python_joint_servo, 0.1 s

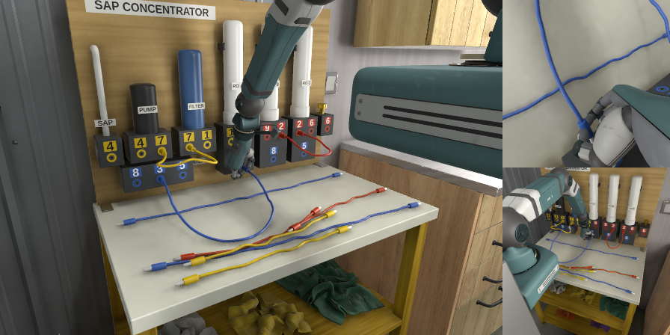R joints -3 76 67 16 -106, 721 -7 65, 47 -56 -69, -2 77 -64, 2, tips 18 35 106, 18 58 108, 6 45 62. Torso joints 877. Camera -136 478 404, 82 -48 -32, -51 -86 1
arm.servo_j([-0.045, 1.325, 1.172, 0.277, -1.850])
arm.gripper.move(0.002)
arm.move_thumb(0.018, 0.035, 0.106)
arm.move_index(0.018, 0.058, 0.108)
arm.move_middle(0.006, 0.045, 0.062)
torso.move(0.877)

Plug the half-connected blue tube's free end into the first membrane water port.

arm.servo_j([-0.045, 1.337, 1.138, 0.298, -1.851])
arm.gripper.move(0.000)
arm.move_thumb(0.019, 0.042, 0.103)
arm.move_index(0.020, 0.050, 0.103)
arm.move_middle(0.006, 0.045, 0.063)
